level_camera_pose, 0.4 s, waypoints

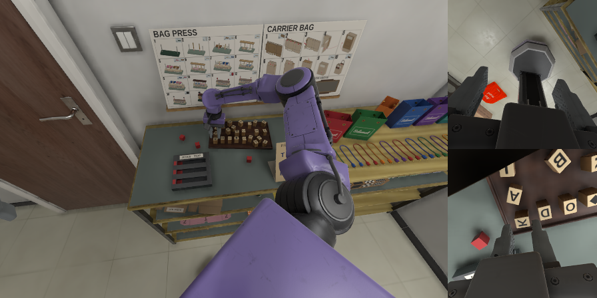R -43 611 586, 0 100 0, 99 0 -10, 28. L -394 280 57, 0 100 0, 69 0 72, 94. Head -46 51. Camera 686, 0 78 63, 100 0 0
R489653396500600500599500490028 L401570264500600500569500572094 E500500

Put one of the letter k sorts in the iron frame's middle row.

R489661397500600500599500490028
